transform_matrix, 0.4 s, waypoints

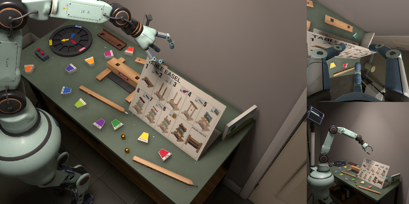R 511 -325 385, 45 -46 -76, -19 -89 42, 64, tips 0 -43 147, 34 20 147, -34 19 147. Base. Camera -184 -900 1304, 43 39 -81, 67 -75 0
matrix: 0.870 -0.195 0.454 0.511 0.040 -0.888 -0.458 -0.325 0.492 0.416 -0.764 0.385; gripper: 0.064; thumb: 0.000 -0.043 0.147; index: 0.034 0.020 0.147; middle: -0.034 0.019 0.147
base: 0.000 0.000 0.000

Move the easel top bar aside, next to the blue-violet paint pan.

matrix: 0.867 0.111 0.486 0.570 0.316 -0.876 -0.364 -0.290 0.385 0.469 -0.795 0.347; gripper: 0.055; thumb: 0.000 -0.039 0.147; index: 0.034 0.019 0.147; middle: -0.034 0.020 0.147
base: 0.000 0.000 -0.001
